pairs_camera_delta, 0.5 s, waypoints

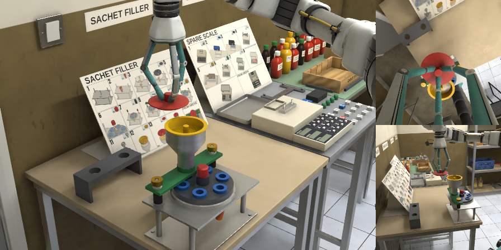R -47 -71 1205, 1 90 44, 99 6 -14, 17, tips 0 -15 199, 12 8 199, -12 7 199. Base. Camera 776, -1 -90 -44

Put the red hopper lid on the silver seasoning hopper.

position x=+44 y=+39 z=-72 rotation rx=-0.1 ry=+0.1 rz=-0.3 grip=-15 thumb thumb_x=+0 thumb_y=+10 thumb_z=-3 index index_x=-14 index_y=-10 index_z=-6 middle middle_x=+12 middle_y=-7 middle_z=-5 | base forward=+0 left=+0 turn_left=+0.0
